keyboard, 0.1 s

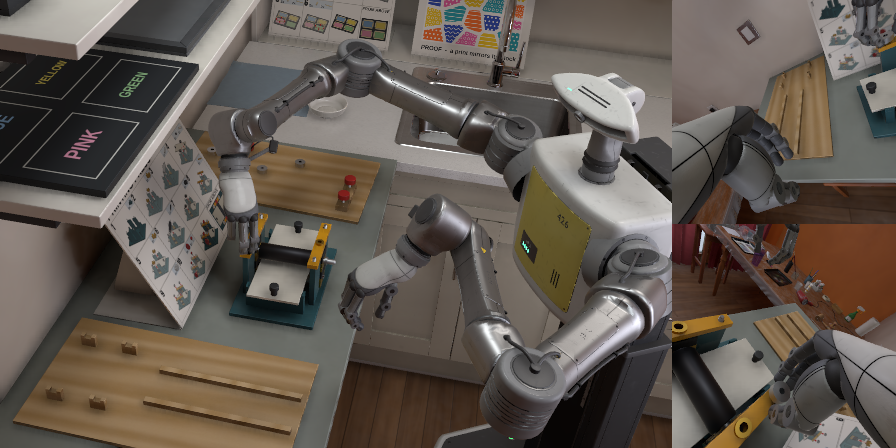R -123 1089 1380, -1 100 1, 20 1 -98, 27, tips 15 29 134, 26 73 136, 6 72 136, -11 44 71. L 119 1052 1136, 0 100 1, 96 0 30, 30, tips 15 -28 134, 25 -74 135, 7 -73 135, -11 -74 131. Base. Camera 1235, 4 60 80, 100 -6 0

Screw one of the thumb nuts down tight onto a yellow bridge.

R> q5 x6 thumb 0 1 0 index -1 3 0 middle 1 -2 0 L> s1 x1
